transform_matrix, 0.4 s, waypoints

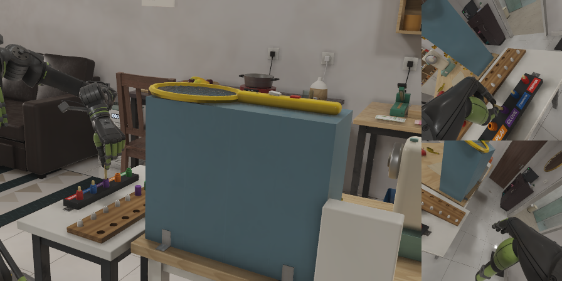R 482 -124 287, 0 0 -100, 100 0 0, 96, tips 15 -12 123, 21 106 124, 4 106 125, -13 107 122, -28 104 102. L 484 221 90, 4 -2 -100, -97 24 -4, 0, tips 15 -35 124, 16 -55 125, 7 -44 67, -10 -42 59, -21 -40 54. Base. Camera 1472 -647 538, -55 79 -27, 81 58 4
right matrix: 0.000 1.000 -0.002 0.482 1.000 0.000 -0.002 -0.124 -0.002 -0.002 -1.000 0.287; gripper: 0.096; thumb: 0.015 -0.012 0.123; index: 0.021 0.106 0.124; middle: 0.004 0.106 0.125; ring: -0.013 0.107 0.122; little: -0.028 0.104 0.102
left matrix: -0.240 -0.970 0.036 0.484 -0.971 0.239 -0.018 0.221 0.009 -0.039 -0.999 0.090; gripper: 0.000; thumb: 0.015 -0.035 0.124; index: 0.016 -0.055 0.125; middle: 0.007 -0.044 0.067; ring: -0.010 -0.042 0.059; little: -0.021 -0.040 0.054
base: 0.000 0.000 0.000

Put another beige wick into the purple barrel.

right matrix: 0.000 1.000 -0.002 0.482 1.000 0.000 0.000 -0.124 0.000 -0.002 -1.000 0.288
left matrix: -0.239 -0.970 0.036 0.484 -0.971 0.239 -0.017 0.221 0.008 -0.039 -0.999 0.085; thumb: 0.016 -0.040 0.122; index: 0.017 -0.050 0.124; ring: -0.010 -0.042 0.060
